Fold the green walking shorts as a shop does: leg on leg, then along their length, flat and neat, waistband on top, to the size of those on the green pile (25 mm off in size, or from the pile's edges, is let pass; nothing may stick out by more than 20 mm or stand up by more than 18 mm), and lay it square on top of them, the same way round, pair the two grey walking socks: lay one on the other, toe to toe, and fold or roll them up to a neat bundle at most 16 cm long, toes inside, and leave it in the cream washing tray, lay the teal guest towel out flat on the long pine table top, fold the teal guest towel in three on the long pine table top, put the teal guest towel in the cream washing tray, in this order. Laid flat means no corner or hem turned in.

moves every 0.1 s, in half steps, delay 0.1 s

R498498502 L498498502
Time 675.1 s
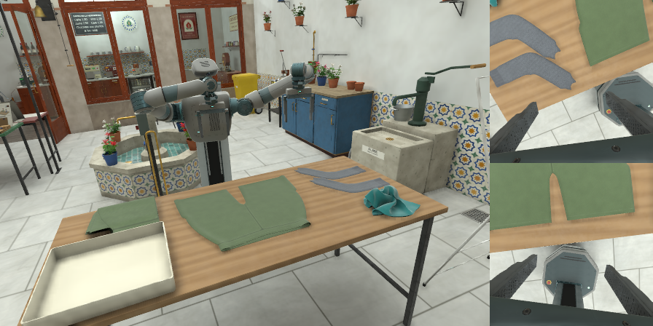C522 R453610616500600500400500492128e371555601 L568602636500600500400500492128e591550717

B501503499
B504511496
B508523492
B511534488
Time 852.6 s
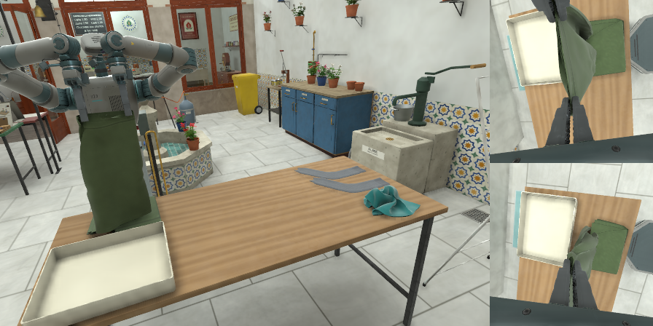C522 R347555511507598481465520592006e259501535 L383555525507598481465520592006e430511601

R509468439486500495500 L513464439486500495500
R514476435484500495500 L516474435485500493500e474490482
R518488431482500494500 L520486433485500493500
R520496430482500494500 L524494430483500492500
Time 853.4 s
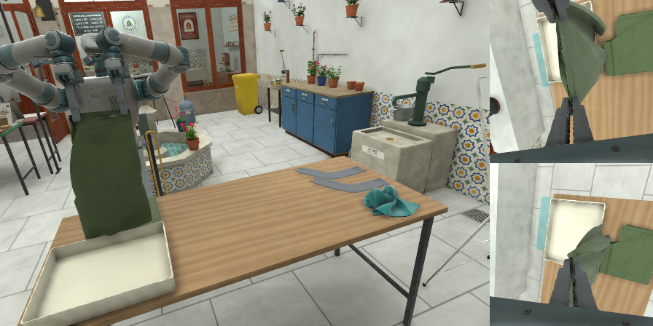C522 R353550490513594467466535587006e263501535 L389550504512594467467535588006e424510596

R522498430481500492500 L524500430481500492500
R522500430481500492500 L524500430481500492500e482514480
R520502432482500494500 L524502434483500492500e480512480
R516516451486500495500 L518516451
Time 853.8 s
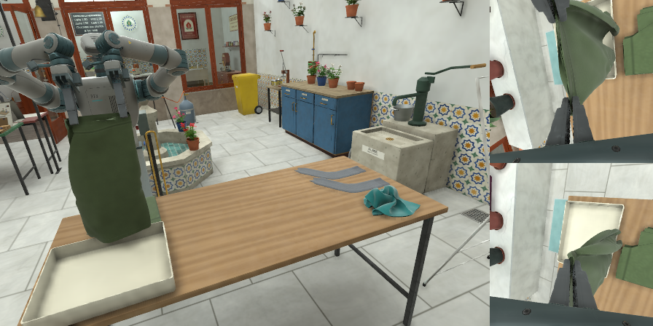C522 R357550477517589457468546583006e266503535 L393550491516589457468546583006e421512593

R508530473 L510532473
R501544490 L503544492
R498548498498500500500 L500548500
R498536502 L500536502
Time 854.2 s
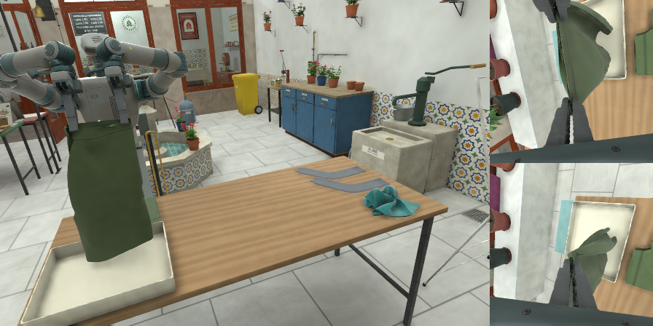C522 R359555472518587454469550581006e267507534 L395555486518587454469549581006e420514591

hold
L500506504500500500500
L500500504
hold
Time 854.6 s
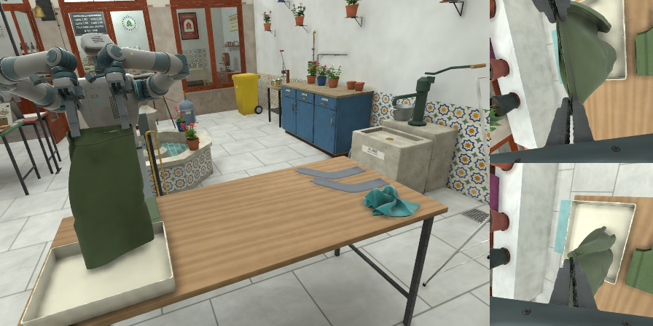C522 R359559472518587454469550581006e267509532 L395559486518587454469549581006e422517591

hold
hold
hold
hold
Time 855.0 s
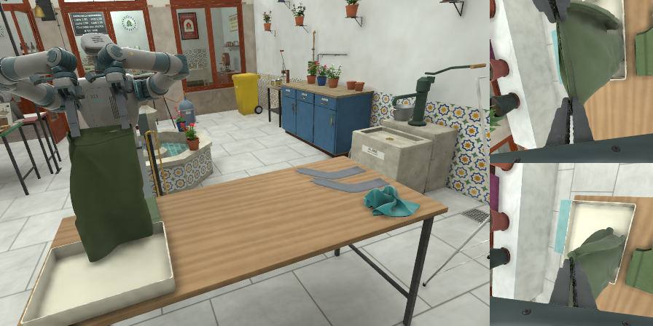C522 R359559472518587454469550581006e267509532 L395559486518587454469549581006e422517591

R498514502 L500514504
R498530504 L500532504
R496546502502502500500 L500546504
R496548504 L500550504502500500500
